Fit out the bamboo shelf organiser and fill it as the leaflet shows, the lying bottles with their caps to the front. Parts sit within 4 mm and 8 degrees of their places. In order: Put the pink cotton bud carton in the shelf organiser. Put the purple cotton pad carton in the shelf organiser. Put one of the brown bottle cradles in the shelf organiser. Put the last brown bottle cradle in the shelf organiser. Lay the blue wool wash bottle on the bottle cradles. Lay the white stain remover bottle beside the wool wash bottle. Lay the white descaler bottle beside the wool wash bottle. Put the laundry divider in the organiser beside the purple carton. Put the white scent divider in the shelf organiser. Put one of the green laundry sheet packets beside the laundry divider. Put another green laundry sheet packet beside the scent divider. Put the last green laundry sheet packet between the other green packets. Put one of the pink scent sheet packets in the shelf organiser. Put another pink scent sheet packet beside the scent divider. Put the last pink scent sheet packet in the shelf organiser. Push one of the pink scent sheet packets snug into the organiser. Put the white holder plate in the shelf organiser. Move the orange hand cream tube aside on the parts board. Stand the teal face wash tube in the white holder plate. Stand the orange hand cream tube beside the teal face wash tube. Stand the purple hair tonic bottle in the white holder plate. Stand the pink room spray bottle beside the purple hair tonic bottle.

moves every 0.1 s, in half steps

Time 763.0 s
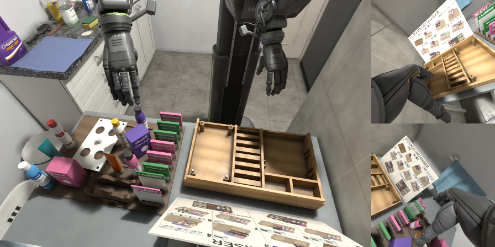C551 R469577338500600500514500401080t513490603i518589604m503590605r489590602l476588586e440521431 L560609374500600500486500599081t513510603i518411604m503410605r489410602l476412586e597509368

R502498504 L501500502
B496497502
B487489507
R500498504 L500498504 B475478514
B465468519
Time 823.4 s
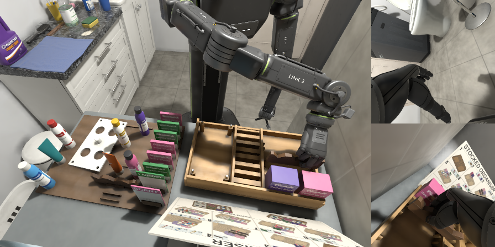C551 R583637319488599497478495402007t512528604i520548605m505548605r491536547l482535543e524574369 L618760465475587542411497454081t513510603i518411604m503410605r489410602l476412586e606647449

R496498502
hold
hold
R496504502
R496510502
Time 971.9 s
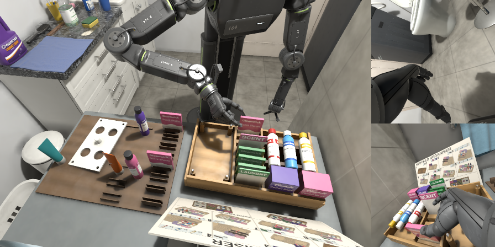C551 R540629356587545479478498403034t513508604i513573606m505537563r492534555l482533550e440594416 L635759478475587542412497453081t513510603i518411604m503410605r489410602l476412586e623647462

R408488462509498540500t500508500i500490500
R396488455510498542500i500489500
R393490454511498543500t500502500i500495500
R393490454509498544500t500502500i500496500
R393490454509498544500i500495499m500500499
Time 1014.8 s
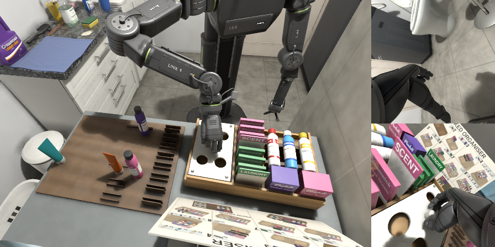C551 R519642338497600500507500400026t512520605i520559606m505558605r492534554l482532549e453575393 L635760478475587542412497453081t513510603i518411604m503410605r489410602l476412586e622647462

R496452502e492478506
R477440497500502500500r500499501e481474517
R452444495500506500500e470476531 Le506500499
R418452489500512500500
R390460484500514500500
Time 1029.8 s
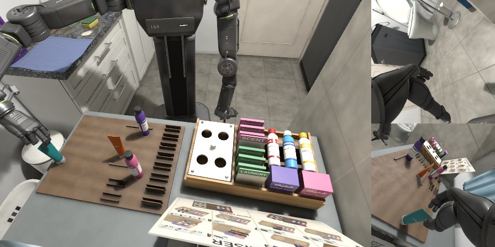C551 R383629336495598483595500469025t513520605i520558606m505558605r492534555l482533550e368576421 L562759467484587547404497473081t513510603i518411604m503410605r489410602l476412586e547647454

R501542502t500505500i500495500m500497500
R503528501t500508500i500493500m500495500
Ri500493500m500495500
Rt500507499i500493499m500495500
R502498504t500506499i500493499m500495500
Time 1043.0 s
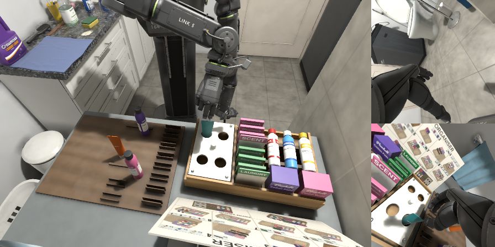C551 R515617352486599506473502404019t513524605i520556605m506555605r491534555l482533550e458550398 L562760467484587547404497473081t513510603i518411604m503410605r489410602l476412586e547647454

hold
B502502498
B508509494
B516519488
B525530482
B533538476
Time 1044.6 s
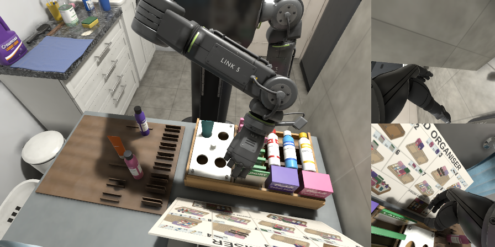C551 R530617305488599509453502412019t513524605i520556605m506555605r491534555l482533550e484550362 L601760407494587549400497494081t513510603i518411604m503410605r489410602l476412586e583647398

hold
hold
hold
hold
hold
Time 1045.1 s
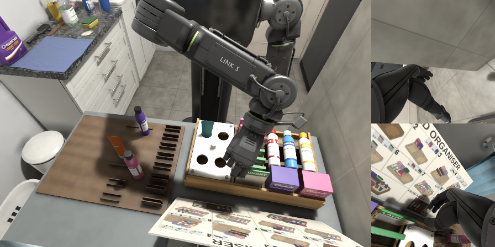C551 R530617305488599509453502412019t513524605i520556605m506555605r491534555l482533550e485550362 L601760407494587549400497494081t513510603i518411604m503410605r489410602l476412586e583647398

hold
hold
R499480503
R499464503e503478507
R499454503e505468511
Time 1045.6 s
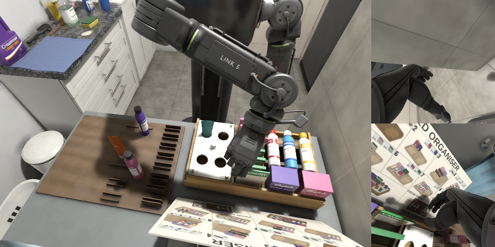C551 R530615305488599509453502412019t513524605i520556605m506555605r491534555l482533550e484549362 L601760407494587549400497494081t513510603i518411604m503410605r489410602l476412586e583647398

R499456503e506468513
R499470503
hold
hold
hold
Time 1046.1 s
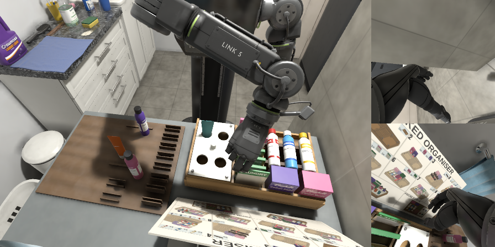C551 R530609305488599509453502412019t513524605i520556605m506555605r491534555l482533550e485545364 L601760407494587549400497494081t513510603i518411604m503410605r489410602l476412586e583647398

R497498503
R489496500
R466492493499498503500
R432486485499496507500
R392478479500494511500
R352472479501494513500
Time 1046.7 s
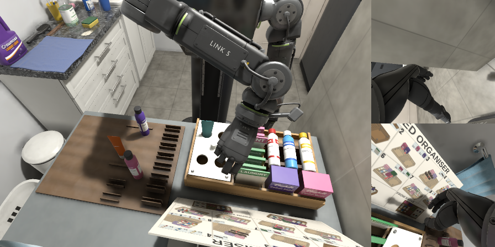C551 R521607303485598508455500411019t513524605i520556605m506555605r491534555l482533550e478543364 L601760407494587549400497494081t513510603i518411604m503410605r489410602l476412586e583647398

R322470484502492514500
R299470497503488516500
R285474514504486518500
R281478535505484515500e326488566
R287488557507484515500e325500584
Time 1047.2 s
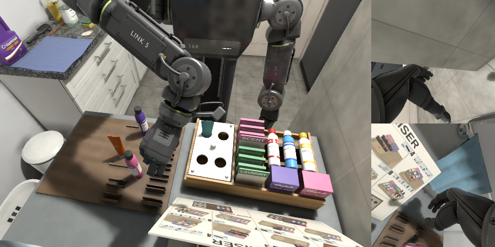C551 R479601302473596508463497407019t513524605i520556605m506555605r491534555l482533550e446537371 L601760407494587549400497494081t513510603i518411604m503410605r489410602l476412586e583647398

R304496576509482511500e332512600
R329506588508480507500e350522610
R359512592507480506500e369530614
R390514591503480503500e392536610
R419516583503484501500e415538598
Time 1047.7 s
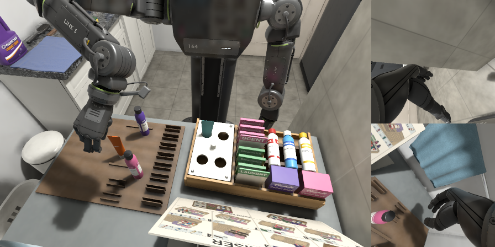C551 R443602319467594507477499403019t513524605i520556605m506555605r491534555l482533550e414541394 L601760407494587549400497494081t513510603i518411604m503410605r489410602l476412586e583647398

R443514572503486501500e437536583 Le498500501
R463514554503490501500
R479508536502492499500
hold
R499500507
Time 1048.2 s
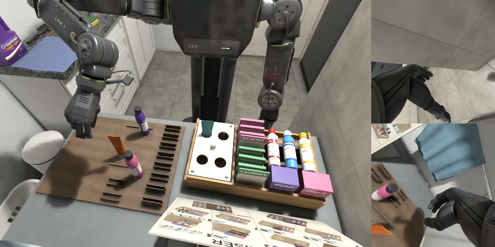C551 R434605329467594505485500401019t513524605i520556605m506555605r491534555l482533550e404547407 L601759407494587549400497494081t513510603i518411604m503410605r489410602l476412586e583647398

hold
hold
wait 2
R505498502
hold
hold
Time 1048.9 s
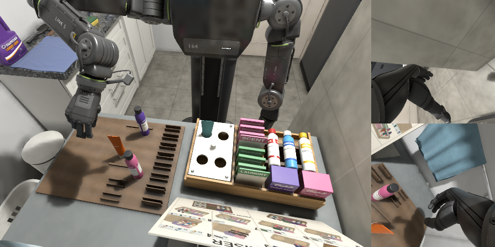C551 R434605330467594505485500401019t513524605i520556605m506555605r491534555l482533550e404547407 L601760407494587549400497494081t513510603i518411604m503410605r489410602l476412586e583647398

hold
hold
R503488507t500497500i500502500m500503500
R507480515503500501500
R512486527512500497500t500497500i500502500
R515506539521500493500
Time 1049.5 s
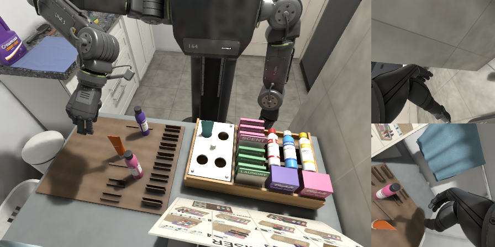C551 R435603332467594508485504401024t513521605i520558605m506558606r491534555l482533550e404546408 L601760407494587549400497494081t513510603i518411604m503410605r489410602l476412586e583647398

R519536546525500491500
R520562548519500494500
R515584539501500502500
R511594528484500507500e493538490
R507584516477500508500e493534490
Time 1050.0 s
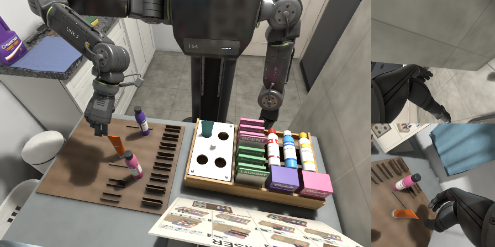C551 R438618340468594512485507401025t513520605i520558605m506558606r491534555l482533550e402551407 L601760407494587549400497494081t513510603i518411604m503410605r489410602l476412586e583647398

R505566511481500506500e497528488
R505540506488500503500e497516493
hold
hold
hold
hold
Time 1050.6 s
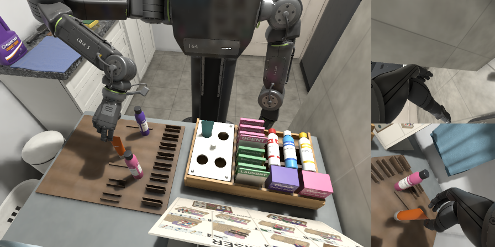C551 R439625341466594505485500401025t513520605i520558605m506558606r491534555l482533550e402554406 L601760407494587549400497494081t513510603i518411604m503410605r489410602l476412586e583647398

R500516500498498501500
R501532502
R501544502
R501542502t500504500i500498500m500497500
R503528501t500506500i500496500m500494500
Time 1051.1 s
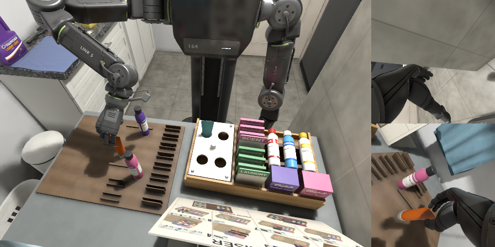C551 R439632341466594505486500401022t513522605i520557605m506557606r491534555l482533550e402557404 L601759407494587549400497494081t513510603i518411604m503410605r489410602l476412586e583647398

R503514501t500506500i500496500
Rt500505500i500495500m500494500
Rt500505500i500495500m500494500
Rt500505500i500495500m500494500
Rt500505500i500495500m500494500
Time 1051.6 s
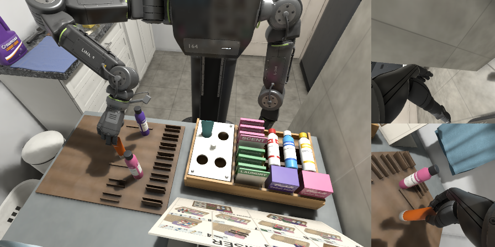C551 R439633341466594504486499401006t513530605i520550605m506548606r491534555l482533550e402558403 L601760407494587549400497494081t513510603i518411604m503410605r489410602l476412586e583647398

Rt500505500i500495500m500494500
Rt500500499i500495500m500499499
Rt500505498i499499499m499497498
R502496504t501509497i499499499m499497498r500500498l500500498
R503476503l501500498
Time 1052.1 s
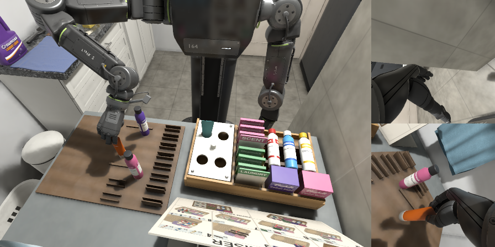C551 R439633341466594504486499401004t513531605i520548605m505546606r491534554l482533549e402558403 L601760407494587549400497494081t513510603i518411604m503410605r489410602l476412586e583647398

R510456502500496500500t501508498r500500498
R522450499498482501500t500506498i499497499m500496498r500500498l501500498
R537460499499464503500
R556470497495446504500e493504514
R571476496496432506500r500501498l500501499e489522514
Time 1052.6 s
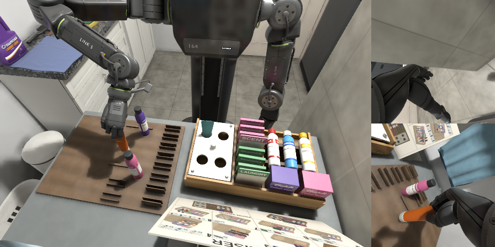C551 R446625340464593495508498400004t513531605i520549605m505546606r492534552l482533547e402556406 L601760407494587549400497494081t513510603i518411604m503410605r489410602l476412586e583647398

R580476497494424507500e490534511
R583476495494420507500e491524509
R583476495494420507500e496504502
R584476497494418507500e504488494
R583474500496418506500
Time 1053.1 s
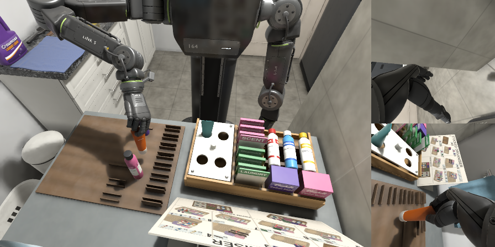C551 R463620338468591472562497421004t513531605i520549605m505546606r492535551l482534546e401559406 L601760407494587549400497494081t513510603i518411604m503410605r489410602l476412586e583647398

R583472500496418506500
R580470501495420504500
R580468503495420504500
R579466506494420505500e523462474
R580466508494418507500e526468466
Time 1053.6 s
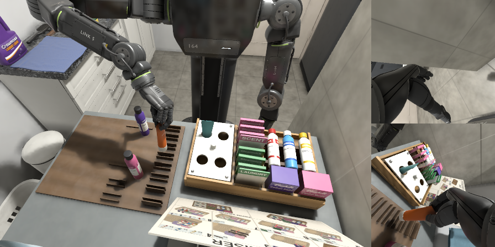C551 R481614339486588455595500470004t513531605i520549605m505546606r492535551l482534546e404552402 L601760407494587549400497494081t513510603i518411604m503410605r489410602l476412586e582647398

R581464509494418505500e525480462 Le503500497
R579462510496418506500e527492457
R577458511495420504500e527506453
R579456515496420506500e528518446
R579454519495418504500e533522441
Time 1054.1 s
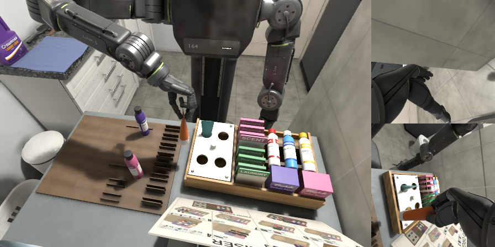C551 R498605341509586450596506528004t513531605i520549605m505546606r492535551l482534546e410550393 L601760407494587549400497494081t513510603i518411604m503410605r489410602l476412586e583647398

R580454521496418506500t499506499m500497499l500500499e541520435
R576454523496418506500e550518431
R573458522496418506500e558514430
R566464520496418506500e564514432 Le498500501
R558474517496420506500e568510436
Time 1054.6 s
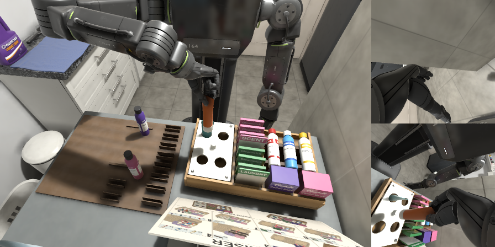C551 R514597345532586461562511577004t512531605i520548605m506547606r492535550l482534545e421553379 L601760407494587549400497494081t513510603i518411604m503410605r489410602l476412586e582647398

R550484514496420506500e571512439
R546496514498424505500e575502447
R550516514506440508500
R556540516514462511500
R550574514520482515500
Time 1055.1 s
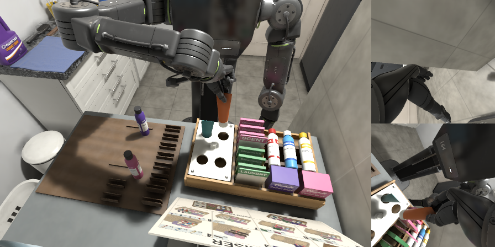C551 R525599349541589482522510597004t512531605i520548605m506547606r492535550l482534545e438555368 L601760407494587549400497494081t513510603i518411604m503410605r489410602l476412586e583647398

R537596510523494516500e562546463
R518596505519500513500e543544474
R506576504513502509500
R499544503
R499520503
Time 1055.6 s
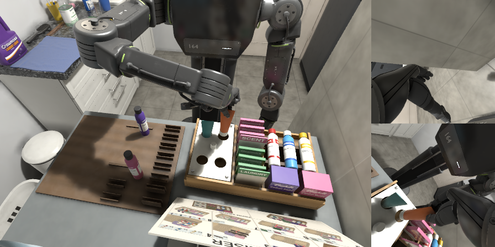C551 R528616350534594492520501598004t512531605i520548605m506547606r492535550l482534545e447563362 L601760407494587549400497494081t513510603i518411604m503410605r489410602l476412586e583647398

R499504503500500500500
hold
hold
hold
hold
hold
